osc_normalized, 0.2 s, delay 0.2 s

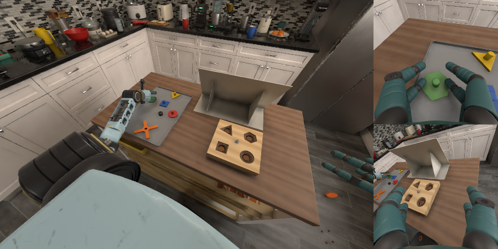R 464 -238 1113, 64 60 -47, 53 -80 -29, 112, tips 19 -66 131, 19 66 131, -19 66 131, -19 -66 131. L 537 638 906, 76 32 -56, 39 -92 0, 36, tips 19 26 131, 19 -26 131, -19 -26 131, -19 26 131. Base. Head 35 51. Camera 115 44 1433, 51 36 -78, 57 -82 0

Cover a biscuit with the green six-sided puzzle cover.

[0.000, 0.000, 0.000, 0.000, 0.000, 0.000, -1.00, 0.000, 0.000, 0.000, 0.000, 0.000, 0.000, 0.000, 0.000, 0.000, 0.000, 0.000, 0.000, 0.000, 0.000, 0.000, 0.000, 0.000, 0.000, 0.37, 0.000, 0.000, 0.000, 0.000, 0.000, 0.000, 0.000, 0.056, 0.011, 0.000, -0.049, 0.010, 0.000, 0.000, 0.000, 0.000, 0.000]
